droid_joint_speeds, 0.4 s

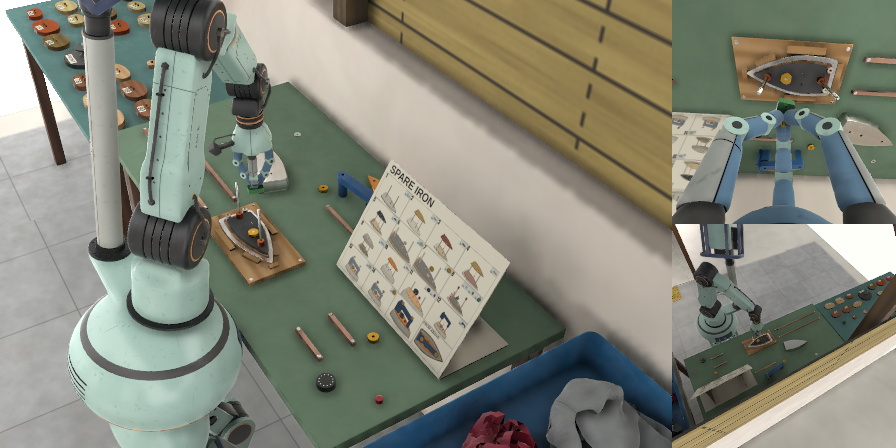R joints -42 5 129 -9 41 -15, 248 230 192, 0 -1 -100, 45 89 -1, 1, tips 0 -9 146, 8 4 146, -8 4 147. Torso joints 276. Base. Camera -334 -1114 1246, 39 67 -63, 86 -51 0

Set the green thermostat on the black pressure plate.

[-0.16, 0.48, 0.02, -0.15, -0.48, -0.05, 1.00, 0.000, 0.000, 0.000, 0.000, 0.000, 0.000, 0.002, 0.003, 0.000, 0.000, 0.000, 0.000, 0.000]
